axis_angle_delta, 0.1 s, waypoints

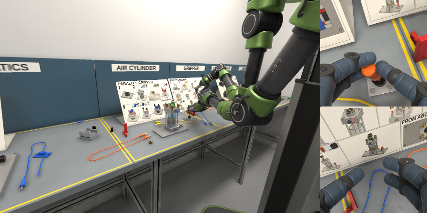R 322 -574 172, 34 -49 -80, -82 -57 0, 23, tips 0 -20 146, 12 19 147, -12 20 147. L 371 -404 60, 62 -53 -57, -76 -58 -29, 5, tips 0 11 144, 12 -6 144, -12 -16 147. Base. Camera 331 616 388, 25 -93 -29, -96 -26 3

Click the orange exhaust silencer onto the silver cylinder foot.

right position: 0.0 0.0 0.0; gripper: 2.3; thumb: 0.0 0.0 0.0; index: 0.0 0.0 0.0; middle: 0.0 0.0 0.0
left position: 0.0 0.0 1.5; rotation: 0.83 0.01 0.55 0.7; gripper: 0.0; thumb: 0.0 -0.7 -0.3; index: 0.0 -0.1 0.0; middle: 0.0 1.7 -0.6
base: 0.0 -0.1 0.0
